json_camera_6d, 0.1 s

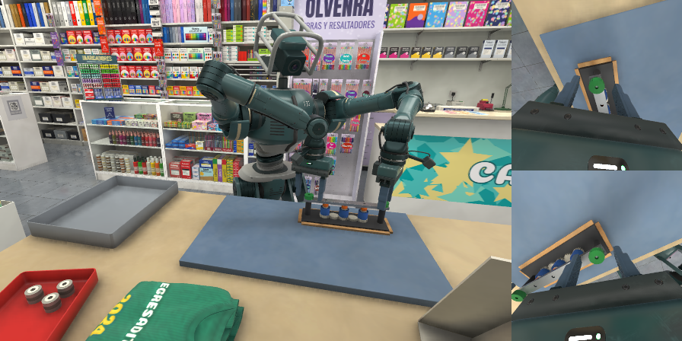R 165 72 819, -1 94 35, -87 -18 46, 60. L 377 90 776, -1 94 35, -61 28 -74, 60. Base. Camera 454, 1 -94 -35
{"right": {"position": [0.165, 0.072, 0.819], "rotation": [-0.492, 0.295, -0.819, -0.871, -0.181, 0.458], "gripper": 0.060}, "left": {"position": [0.377, 0.090, 0.776], "rotation": [0.793, 0.221, -0.568, -0.609, 0.276, -0.744], "gripper": 0.060}, "base": [0.000, 0.000, 0.000]}

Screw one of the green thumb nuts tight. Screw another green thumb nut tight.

{"right": {"position": [0.165, 0.070, 0.818], "rotation": [-0.492, 0.295, -0.819, -0.871, -0.181, 0.457], "gripper": 0.060}, "left": {"position": [0.377, 0.087, 0.776], "rotation": [0.793, 0.221, -0.567, -0.609, 0.276, -0.744], "gripper": 0.060}, "base": [0.000, 0.000, 0.000]}
